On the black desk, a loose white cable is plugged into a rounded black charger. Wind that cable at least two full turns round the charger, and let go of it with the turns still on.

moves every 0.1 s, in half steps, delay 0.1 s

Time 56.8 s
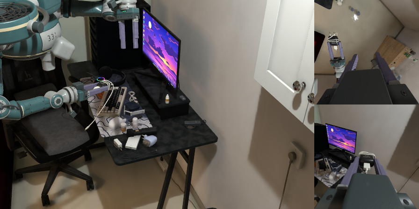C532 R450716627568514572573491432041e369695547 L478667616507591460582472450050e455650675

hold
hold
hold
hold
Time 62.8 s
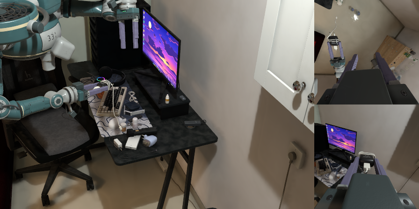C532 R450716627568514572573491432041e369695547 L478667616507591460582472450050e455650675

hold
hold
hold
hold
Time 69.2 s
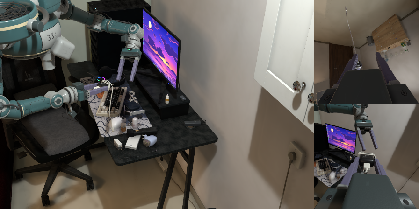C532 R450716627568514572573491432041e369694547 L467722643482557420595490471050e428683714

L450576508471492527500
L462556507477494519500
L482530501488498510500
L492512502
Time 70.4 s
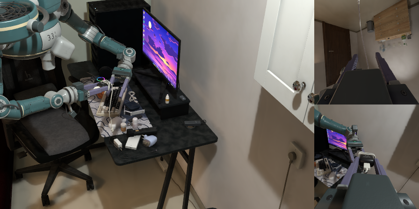C532 R450716627568514572573491432041e369695547 L457736633478540411597500476050e422693708

L489506456
L495502476
hold
L500500500
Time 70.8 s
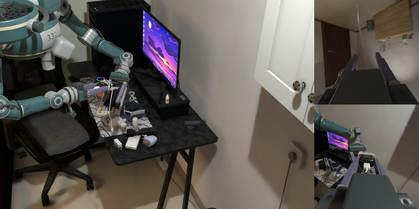C532 R450716627568514572573491432041e369695547 L456737629478540411597500476050e422695705

L500500502500500500460
L500500502500500500460
L500500500500500500460
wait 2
L500500500500500500466
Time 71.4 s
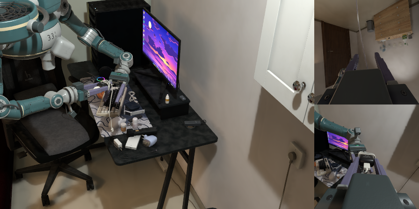C532 R450716627568514572573491432041e369694547 L456737629478540411597500476036e422695706

hold
hold
hold
hold
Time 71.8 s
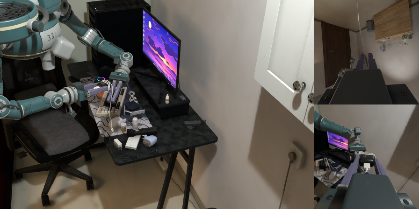C532 R450716627568514572573491432041e369694547 L456737629478540411597500476004e422695706

L500500500500500500497
hold
L500500500500500500504
hold
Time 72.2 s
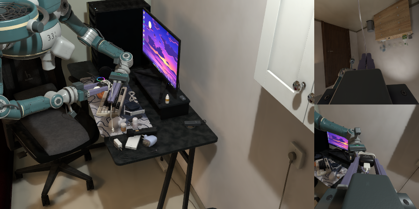C532 R450716627568514572573491432041e369694547 L456737629478540411597500476002e422695706

hold
hold
hold
hold
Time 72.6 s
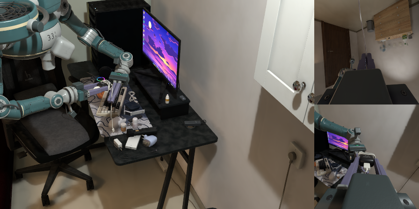C532 R450716627568514572573491432041e369694547 L456737629478540411597500476003e422695706

L502500514510504496500
L505502530520508495500
L510500550532514489500
L512496560540518485500
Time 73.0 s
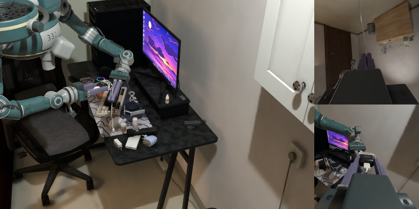C532 R450716627568514572573491432041e369694547 L456737632476548416596500473003e424691709

L514484560543522481500
L514474552543526481500
L517464543541530481500
L519456537539532479500
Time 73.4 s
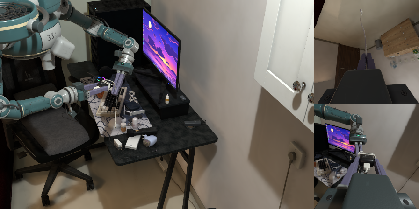C532 R450716627568514572573491432041e369695547 L459733644472573438590498457003e431682712

L517448529535532479500
L515444523533534477500
L512438510531536477500
L506434500527538477500
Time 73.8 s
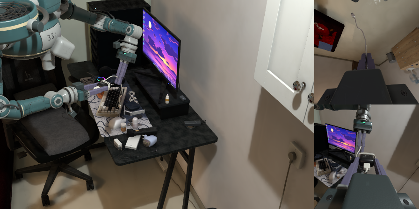C532 R450716627568514572573491432041e369695547 L462723649474590464578498437003e439676708

L502432488523540477500e543462461
L501434480521542477500e543450461
L501442472515546480500e541446457
L501450468511550484500e535448455
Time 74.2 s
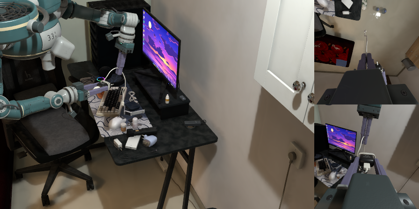C532 R450716627568514572573491432041e369695547 L463710647482597486557498418003e448667700

L501464466506552488500e527452459
L503474464504552490500e523454457
L505482462502550492500e517460463
L503486460500552492500e515458460
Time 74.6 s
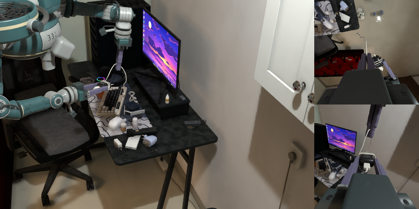C532 R450716627568514572573491432041e369695547 L464703640488599496525499403003e453658691

L501490458500552494500e511460462
L501496458500552496500e509470454
L499502454500554498500
L498508452500554498500
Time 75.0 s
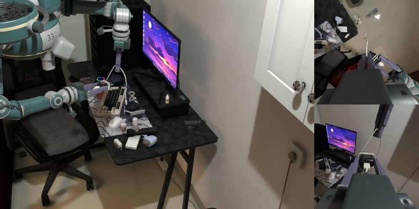C532 R450716627568514572573491432041e369695547 L464701632491600501489500401003e455652683

L498516450500554498500
L500524450500552500500
L500542450500548502500
L501560456502540504500
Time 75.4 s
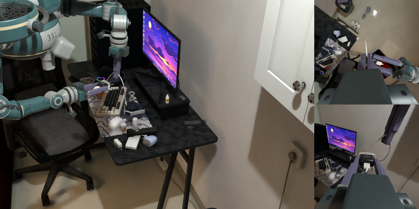C532 R450716626568514572573491432041e369695547 L464705622492600505454500411003e455654671

L497572470502530506500
L491578484504520506500
L486568500504510504500
L484556507504504504500
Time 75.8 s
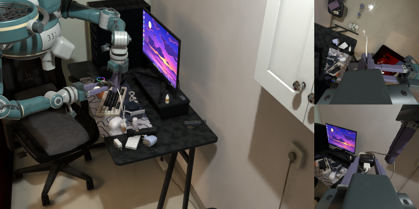C532 R450716627568514572573491432041e369695547 L463719617489599509438500422003e452661664

L488540512
L490532510502500502500
L494518506
hold
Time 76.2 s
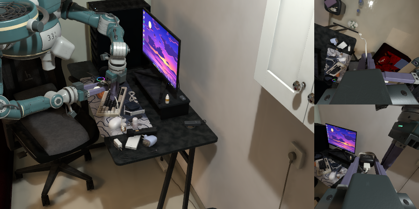C532 R450716627568514572573491432041e369695547 L460727618487599511437500422003e452664665

L500500500
hold
hold
hold
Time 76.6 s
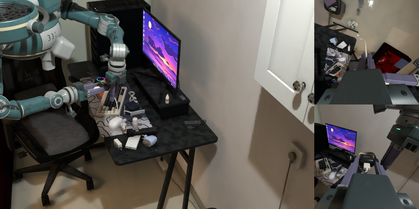C532 R450716627568514572573491432041e369695547 L460728619487599511437500422003e452664665

hold
hold
hold
hold
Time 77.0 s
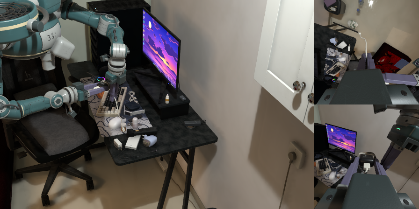C532 R450716627568514572573491432041e369695547 L460728618487599511437500422003e452664665

hold
hold
hold
hold
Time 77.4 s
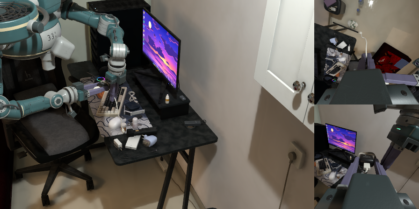C532 R450716627568514572573491432041e369695547 L460728618487599511437500422003e452664665

hold
hold
hold
hold
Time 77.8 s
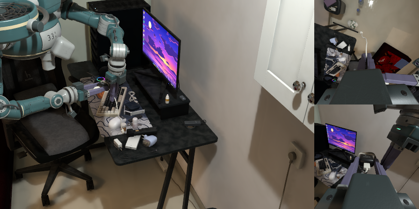C532 R450716627568514572573491432041e369695547 L460728618487599511437500422003e452664665

hold
R500500500514502512500 L504500496
R500500500529506529500 L510498490498500498500
R500500500550510554500 L517496485496500496500
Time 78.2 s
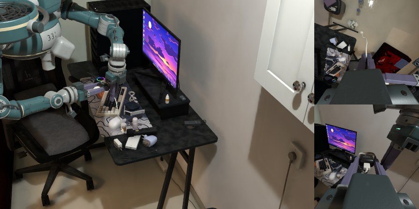C532 R450716627568514572573498431041e369695547 L461728618487599511437500422003e452664664

R500500500568514572500 L521494481494502494500
R500500500579516583500 L525492479494502494500
R500500500583516585500 L525488479494502494500
R500500500581516585500 L525482479496500494500
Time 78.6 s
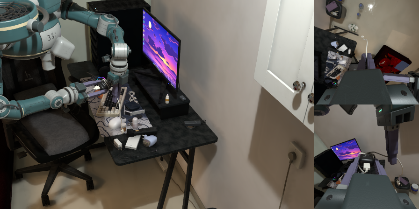C532 R450716627568514572551562440041e369695547 L465726614490599507436500423003e451663662

R500500500581516585500 L527478477496502494500
R500498500581516585500 L527476477494502494500
R500498500581518585500 L529474479494502494500
R500500502581516585500 L527472481494500494500
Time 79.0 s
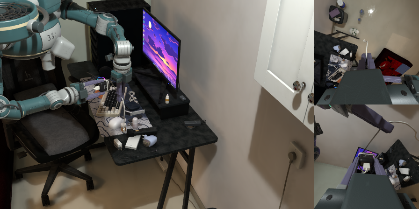C532 R450716626568514572495599485041e368695547 L470722610495600504436500423003e451660658

R500500502581516583500e492508510 L525470481494500494500
R502500500581516585500e475522525 L525470483494502494500
R498498502581516585500e463532537 L523472485496502494500
R500500500579518583500 L518474489496502494500
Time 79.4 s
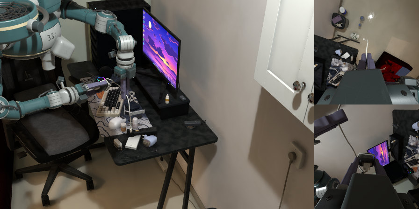C532 R450716627568514572443573538041e364699551 L475716607498600501435499424003e450656655

R500500498577518579500 L514478488496500494500
R500500500566514568500 L512484492496500494500
R500500500550510554500 L508490494496500496500
R500500500529506531500
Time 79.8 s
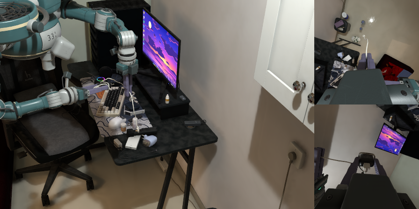C532 R450716627568514572427512567041e362701554 L478712604502600498435500424003e450654655

R500500500
hold
hold
hold
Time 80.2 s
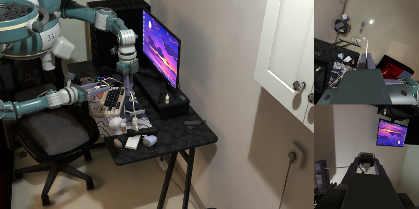C532 R450716626568514572428499569041e362701555 L478712604503600497435500424003e451654655

hold
hold
hold
L508496488
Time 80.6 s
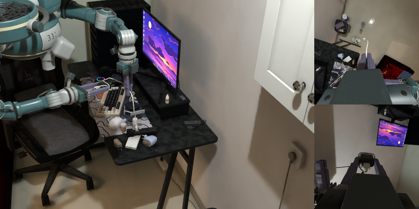C532 R450716626568514572428499569041e362701555 L478712604503600497435500424003e451654655

R500500500498500498500 L517492481
R500500500490498490500 L513494482
R500500500477494475500 L502502496502500502500
R498500500456490453500 L494512504
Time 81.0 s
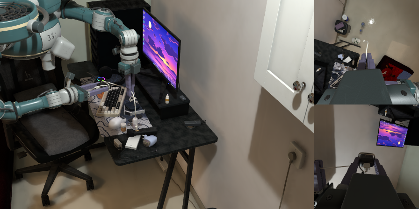C532 R450716626568514572427506568041e362701554 L480711602502600497435500424003e448653650

R498500502436486434500 L490518508504500504500
R498500502425484422500 L486526512504498504500
R500498500421484417500 L482532513506498506500
R500500500419482415500e504496496 L477538517506498506500
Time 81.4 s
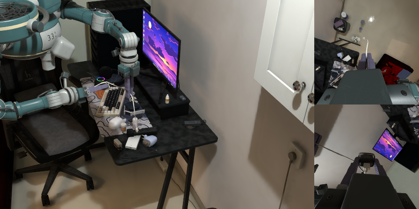C532 R450716626568514572438563546041e364699552 L478715604500600500435500424003e448656651

R500498500421482417500 L475538517506500506500
R500500502421484417500 L471538521504500506500e509516524
R500500500419484415500 L469536521504498506500
R500500502419484415500 L469532525504498506500
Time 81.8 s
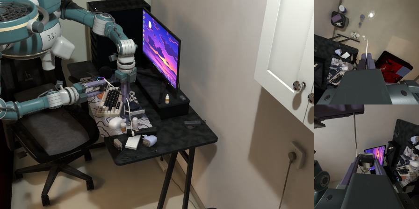C532 R450716626568514572485599495041e365698551 L472723607495600504435500424003e450659655

R500500500419482415500 L469530525506498506500
R500498500421482417500 L471526527506500506500
R498498500419482415500 L471522525506498506500
R498498502423484417500 L473516525504498506500
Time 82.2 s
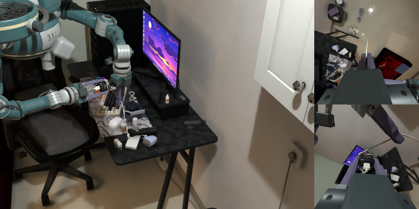C532 R450716626568514572541574446041e369694547 L466728612491599507436500423003e451663660

R500500502427484422500 L475510523504498506500
R500500500434486430500 L477504521504500504500
R500498500444488442500 L481500517504500504500
R500500500461492459500 L486500514
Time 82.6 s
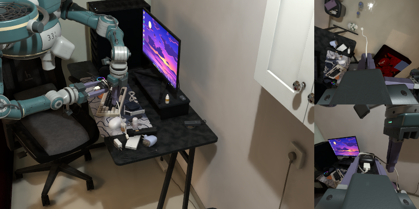C532 R450716627568514572571512431041e369694547 L461730617488599509437500422003e451665664

R502500500477496475500 L492500508
R500500500490498490500 L496500504502500502500
hold
hold
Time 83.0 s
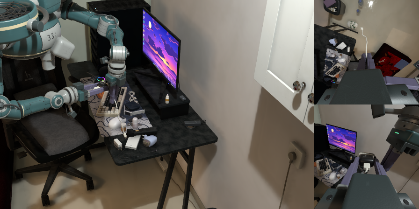C532 R450716627568514572573491433041e369694547 L460730618487599511437500422003e451665664

R500500500500500500500
hold
hold
hold
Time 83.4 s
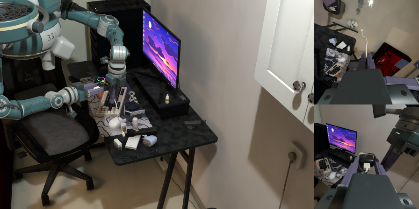C532 R450716627568514572573491433041e369694547 L460730618487599511437500422003e451665664

hold
hold
hold
hold
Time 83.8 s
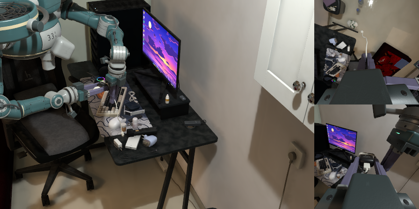C532 R450716627568514572573491433041e369694547 L460730618487599511437500422003e451665664

hold
hold
hold
hold
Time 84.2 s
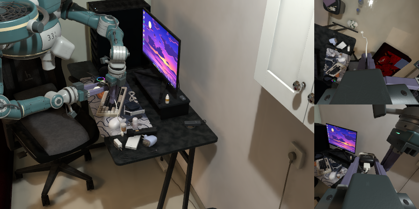C532 R450716627568514572573491433041e369694547 L460730618487599511437500422003e451665664

hold
L500500500500500500527
hold
hold
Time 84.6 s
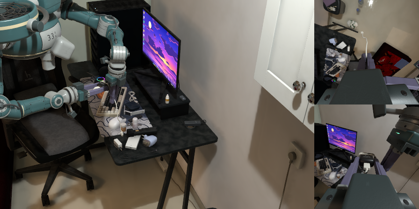C532 R450716627568514572573491433041e369694547 L460730618487599511437500422003e451665664

hold
hold
hold
hold
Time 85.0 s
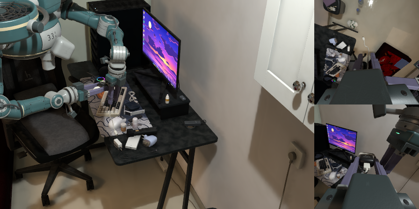C532 R450716627568514572573491433041e369694547 L460730618487599511437500422030e451665664

hold
L502490498
L504468496
L508442494498502500500
